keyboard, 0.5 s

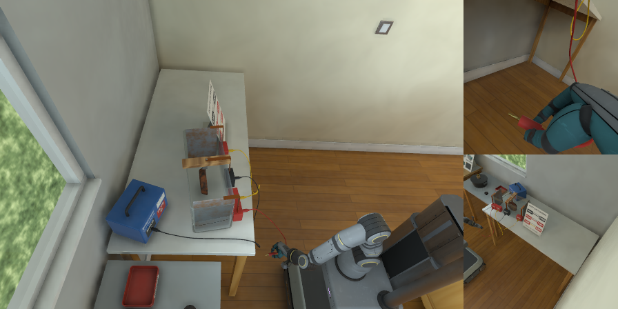R 286 1281 475, -40 92 -5, -19 -3 98, 2, tips 14 30 104, 13 50 105, 5 38 52. Base. Camera 1906, 5 76 65, 100 -7 0

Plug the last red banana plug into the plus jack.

> d1 r43 w1 k1 e17 j3 x2
